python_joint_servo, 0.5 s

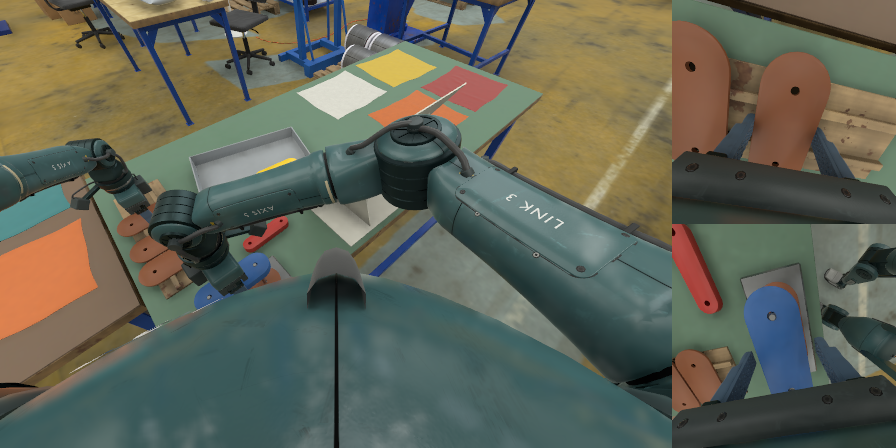R joints 80 -23 -106 74 -96 77 -33, 297 201 945, 0 0 -100, -74 -68 0, 77. L joints 73 47 -110 39 -71 61 -58, 524 510 860, 1 0 -100, 74 67 0, 71. Torso joints 504. Base. Head 0 55. Camera 101 0 1421, 57 0 -82, 0 -100 0
right.servo_j([1.393, -0.404, -1.841, 1.290, -1.680, 1.339, -0.584])
right.gripper.move(0.077)
left.servo_j([1.278, 0.815, -1.918, 0.676, -1.239, 1.062, -1.021])
left.gripper.move(0.071)
torso.move(0.504)
base.move(0.000, 0.000, 0.000)
head.move(0.001, 0.960)

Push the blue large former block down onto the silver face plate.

right.servo_j([1.393, -0.404, -1.841, 1.290, -1.680, 1.339, -0.578])
right.gripper.move(0.068)
left.gripper.move(0.061)
head.move(0.001, 0.959)
